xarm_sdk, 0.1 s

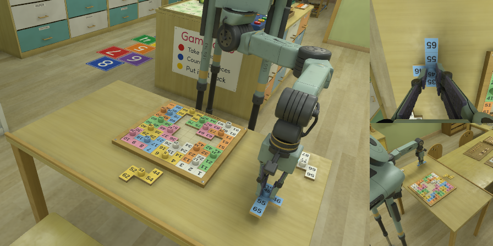R 811 240 61, 0 0 -100, -22 -97 0, 19. Base. Camera 1390 178 603, -79 -24 -56, -34 94 8
arm.set_servo_cartesian([811.1, 239.7, 60.9, 179.8, 0.0, -12.8])
arm.set_gripper_position(132)
base.move(0.0, 0.0, 0.0)

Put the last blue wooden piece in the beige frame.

arm.set_servo_cartesian([798.8, 219.3, 70.9, 179.8, 0.0, -25.8])
arm.set_gripper_position(79)
base.move(0.0, 0.1, 0.0)
